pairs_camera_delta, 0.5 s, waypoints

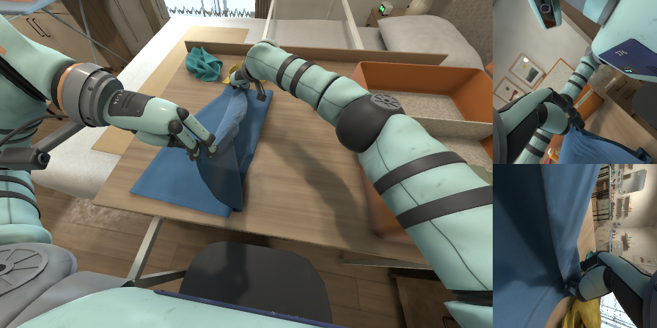R -11 -279 603, 23 -8 97, -96 -18 21, 0, tips 16 37 102, 19 50 105, 1 45 104. L -65 -13 238, 46 48 75, -88 13 46, 0, tips 1 -47 98, 16 -29 97, 9 -50 106. Base. Head 9 49. Camera 419, -3 -50 -87

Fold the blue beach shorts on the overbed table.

R: position x=+0 y=+0 z=-1 rotation rx=+0.2 ry=+0.0 rz=+0.0 thumb thumb_x=+3 thumb_y=+33 thumb_z=-22 index index_x=-3 index_y=-27 index_z=-15 middle middle_x=+3 middle_y=-10 middle_z=-6 | L: position x=-64 y=+10 z=+51 rotation rx=+2.1 ry=+0.6 rz=-3.0 thumb thumb_x=+16 thumb_y=-24 thumb_z=-17 index index_x=+0 index_y=+5 index_z=-5 middle middle_x=-5 middle_y=+16 middle_z=-8 | base forward=+0 left=+0 turn_left=+0.0
